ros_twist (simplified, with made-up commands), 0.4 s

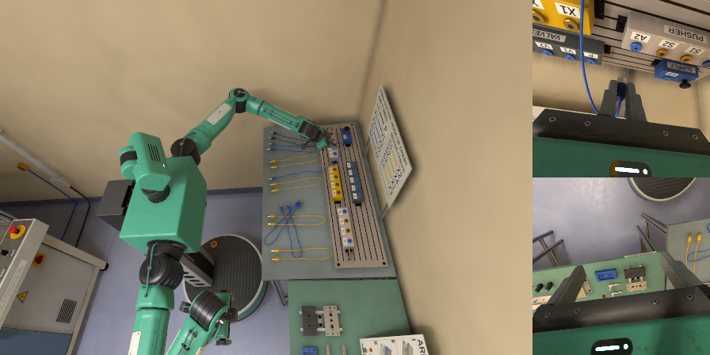R 298 -385 373, 0 0 -100, 0 100 0, 110. L 750 451 146, 68 4 -73, -5 100 0, 13. Base. Camera 527 -484 1298, -10 55 -83, 99 0 -12

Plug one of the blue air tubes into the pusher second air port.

right_twist: {linear: {x: 0.000, y: 0.000, z: 0.000}, angular: {x: 0.00, y: 0.00, z: 0.00}}
right_gripper: {position: 0.110}
left_twist: {linear: {x: 0.021, y: 0.034, z: -0.054}, angular: {x: -0.01, y: -0.05, z: 0.02}}
left_gripper: {position: 0.000}
cmd_vel: {linear: {x: 0.000, y: 0.000}, angular: {z: 0.000}}
